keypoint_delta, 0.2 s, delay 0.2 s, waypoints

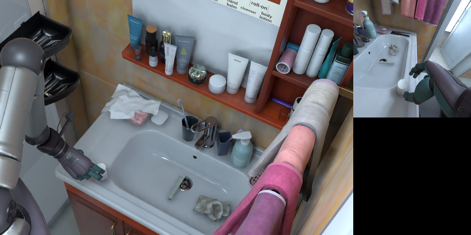R -215 1328 781, 30 91 30, 71 0 -70, 49, tips 15 15 124, 24 79 126, 7 78 125, -10 40 66, -21 39 60. Camera 1542, 3 80 60, 100 -4 0

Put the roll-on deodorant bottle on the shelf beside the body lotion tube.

R514542514497499503503499496t500500500i500500500m500500500r500500500l500500500
